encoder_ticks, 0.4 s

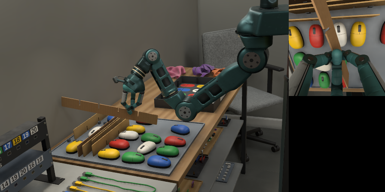R joints 17 43 110 37 -113 152, 561 -72 138, 15 1 -99, -80 -59 -13, 7, tips 0 -9 152, 7 4 151, 17 -10 135. Torso joints 530. Base. Camera 345 1374 701, 10 -94 -32, -99 -8 -7
2240,2537,3304,2468,767,3783,7,0,-9,152,7,4,151,17,-10,135,530,0,0,2048

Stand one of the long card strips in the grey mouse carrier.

2358,2540,3307,2478,766,3802,14,0,12,139,-17,-10,133,13,-8,139,531,0,0,2048
